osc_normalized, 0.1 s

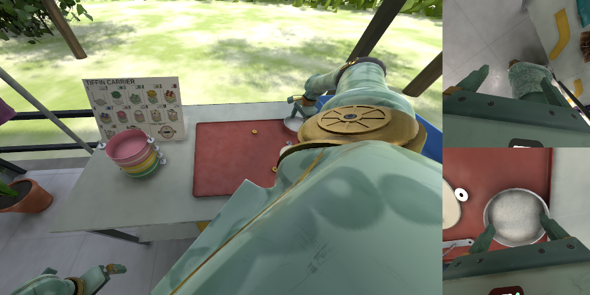R 186 -776 849, 0 1 -100, 76 -65 -1, 94. L 343 218 769, 0 0 -100, 0 -100 0, 110. Base. Head -50 52. Camera 108 -58 1386, 40 -47 -78, -76 -65 0

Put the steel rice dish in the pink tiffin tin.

[0.000, 0.000, -0.011, -0.004, -0.004, 0.000, -0.97, 0.000, 0.000, 0.000, 0.000, 0.000, 0.000, -1.00, 0.000, 0.000, 0.000, 0.000, 0.000]
